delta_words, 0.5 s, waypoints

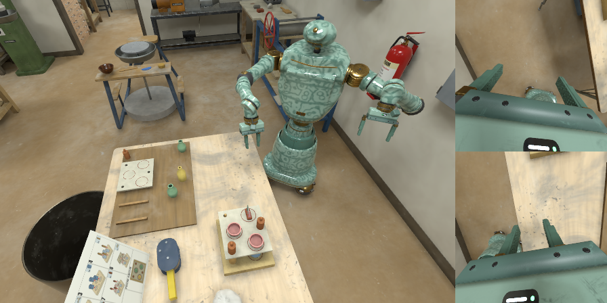R 102 827 849, 7 96 -26, -97 1 -25, 47. L 650 747 813, -14 94 -32, -93 -2 35, 110. Base. Camera 1828, -2 72 70, 100 3 0

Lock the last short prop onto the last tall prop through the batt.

R right 0 L right 0 B494457499
